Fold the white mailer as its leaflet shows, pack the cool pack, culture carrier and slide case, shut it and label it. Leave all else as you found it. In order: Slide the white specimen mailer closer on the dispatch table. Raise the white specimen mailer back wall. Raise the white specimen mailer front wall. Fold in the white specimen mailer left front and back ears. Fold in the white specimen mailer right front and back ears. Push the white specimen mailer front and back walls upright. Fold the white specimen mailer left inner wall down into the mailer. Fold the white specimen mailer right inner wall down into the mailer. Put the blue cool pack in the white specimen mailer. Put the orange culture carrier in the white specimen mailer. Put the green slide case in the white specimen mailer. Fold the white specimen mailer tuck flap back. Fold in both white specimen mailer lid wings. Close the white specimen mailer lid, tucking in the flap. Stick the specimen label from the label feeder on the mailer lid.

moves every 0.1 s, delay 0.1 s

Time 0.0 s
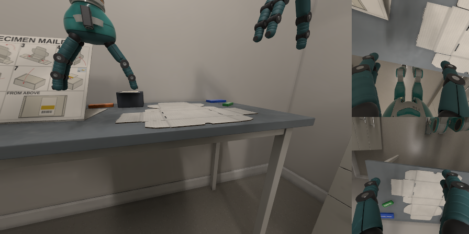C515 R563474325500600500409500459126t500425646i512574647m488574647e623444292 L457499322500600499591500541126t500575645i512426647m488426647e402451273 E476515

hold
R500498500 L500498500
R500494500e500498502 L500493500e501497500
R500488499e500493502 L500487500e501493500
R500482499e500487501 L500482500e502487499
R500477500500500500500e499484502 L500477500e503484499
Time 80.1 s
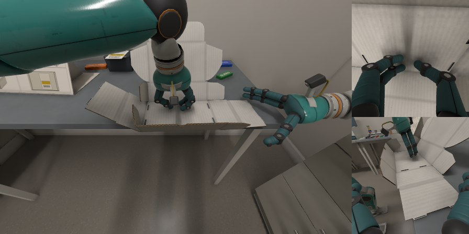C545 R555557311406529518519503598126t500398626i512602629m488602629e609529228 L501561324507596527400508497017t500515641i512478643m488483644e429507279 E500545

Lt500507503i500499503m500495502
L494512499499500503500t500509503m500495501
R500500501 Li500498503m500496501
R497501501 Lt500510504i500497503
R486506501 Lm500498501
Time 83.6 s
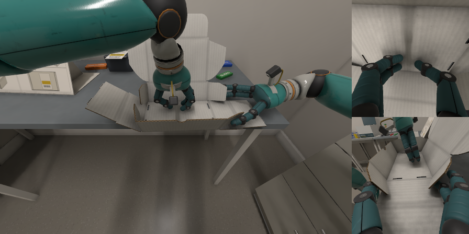C545 R542558320404528495496503600126t500424644i512579644m488557648e599525251 L501561324507596527400508498024t500517642i512477644m488474646e429507279 E500545

Rt500501500i500486504m500498500
Rt500501499i500489502m500499499
Rt500500499i500488502m500497499
Rt500499498i500486502
Ri500485502
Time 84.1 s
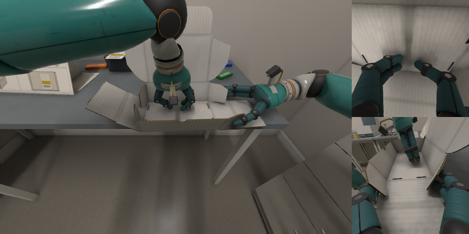C545 R542558321404528496496503600120t500422642i512563648m488555647e599525251 L501561324507596527400508498024t500517642i512477644m488474646e429507279 E500545

hold
hold
hold
hold
Rt500518505i500497498m500491500
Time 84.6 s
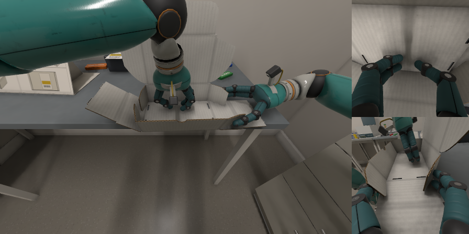C545 R542558321404528496497503600117t500421641i512555650m488553647e599525251 L501561324507596527400508498024t500517642i512477644m488474646e429507279 E500545

Rt500528508i500496498
Rt500530508
Rt500530504m500495499
Rt500529501i500497499m500493499
Rt500519499m500492499
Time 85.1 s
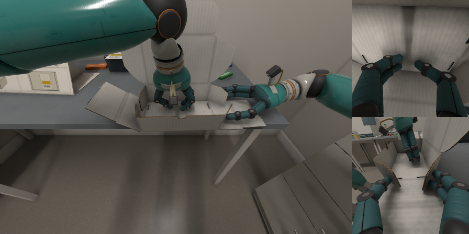C545 R542558320404528496496503600079t500454649i512553648m488545646e599525251 L501561324507596527400508498024t500517642i512477644m488474646e429507279 E500545

Rt500507497m500493500
hold
hold
hold
hold
